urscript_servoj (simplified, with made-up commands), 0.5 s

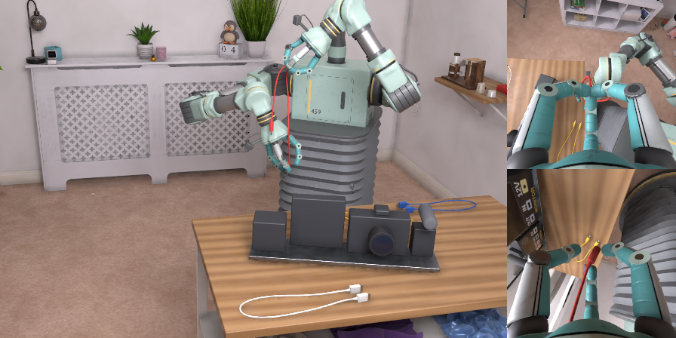R joints 79 34 -67 113 125 -99 -83, 443 -38 171, -2 47 -88, -98 -18 -7, 36, tips 0 -27 146, 22 13 146, -22 13 146. L joints 100 12 -39 92 -131 123 -73, 473 -47 483, 24 -66 -71, -50 -71 50, 0, tips 0 6 133, 7 -5 133, -7 -5 133. Torso joints 249. Base. Camera 2159 458 854, -88 -31 -36, -34 94 2
right: servoj([1.3727, 0.5917, -1.1640, 1.9800, 2.1776, -1.7240, -1.4517])
right: rq_move(190)
right: set_thumb([0.000, -0.027, 0.146])
right: set_index([0.022, 0.013, 0.146])
right: set_middle([-0.022, 0.013, 0.146])
left: servoj([1.7431, 0.2155, -0.6744, 1.6069, -2.2799, 2.1411, -1.2824])
left: rq_move(255)
left: set_thumb([0.000, 0.006, 0.133])
left: set_index([0.007, -0.005, 0.133])
left: set_middle([-0.007, -0.005, 0.133])
set_torso([0.249])
set_base([0.000, 0.000, 0.0000])

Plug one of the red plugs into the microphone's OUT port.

right: servoj([1.3942, 0.5883, -1.1841, 1.9826, 2.1794, -1.7428, -1.4301])
right: rq_move(208)
right: set_thumb([0.000, -0.021, 0.147])
right: set_index([0.018, 0.011, 0.146])
right: set_middle([-0.018, 0.011, 0.146])
left: rq_move(233)
left: set_thumb([0.000, -0.010, 0.119])
left: set_index([-0.015, 0.008, 0.111])
left: set_middle([0.014, 0.008, 0.111])
set_base([0.000, 0.000, -0.0006])
